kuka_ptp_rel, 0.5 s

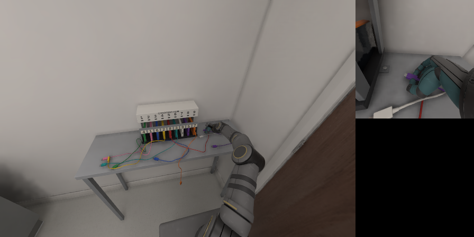R joints 50 67 42 59 -16 22 13, 674 -220 864, 29 44 -85, 83 -55 0, 3, tips 14 27 90, 15 49 92, 6 37 57. Torso joints 516. Base. Camera 26 140 1504, 79 -17 -59, -21 -98 0

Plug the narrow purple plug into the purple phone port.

PTP_REL {A1 0.88, A2 -2.73, A3 0.54, A4 0.15, A5 0.78, A6 2.53, A7 0.22}
GRIP(0.0)
SET_thumb({thumb_x 0.6, thumb_y -2.4, thumb_z 2.6})
SET_index({index_x -0.2, index_y 2.9, index_z 1.3})
SET_middle({middle_x 0.0, middle_y 0.0, middle_z -1.5})
